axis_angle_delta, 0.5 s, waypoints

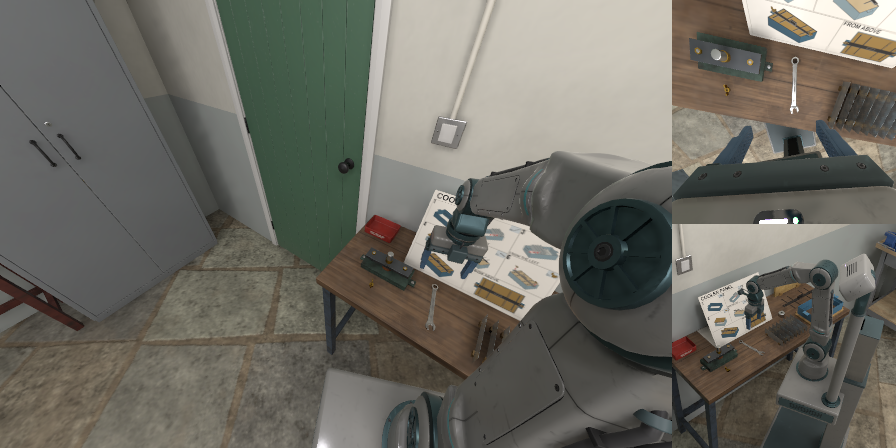R 407 -40 231, 0 0 -100, -14 -99 0, 90. Base. Camera 4 166 711, 73 14 -67, 19 -98 0

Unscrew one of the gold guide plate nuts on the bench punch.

position: 6.6 4.2 -2.0; rotation: 0.00 0.00 -1.00 57.6; gripper: 2.2
base: 0.0 0.0 0.1
